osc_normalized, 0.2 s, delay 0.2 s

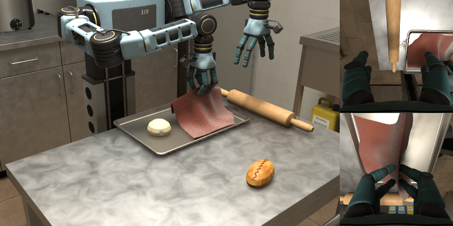R 467 24 103, 2 0 -100, -100 1 -2, 5, tips 19 -10 130, 19 11 131, -19 12 131, -19 -10 131. L 543 187 201, 0 0 -100, 0 -100 0, 112, tips 19 66 131, 19 -66 131, -19 -66 131, -19 66 131. Camera 1348 -817 589, -71 57 -43, 62 78 0

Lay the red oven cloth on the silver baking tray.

[0.000, -0.001, -0.152, -0.004, 0.006, -0.001, 1.00, 0.000, 0.000, 0.000, 0.000, 0.000, 0.000, 0.000, 0.000, 0.000, 0.000, 0.000, 0.000, 0.000, 0.000, 0.000, 0.000, 0.000, 0.000, -1.00, 0.000, 0.000, 0.000, 0.000, 0.000, 0.000, 0.000, 0.000, 0.000, 0.000, 0.000, 0.000]
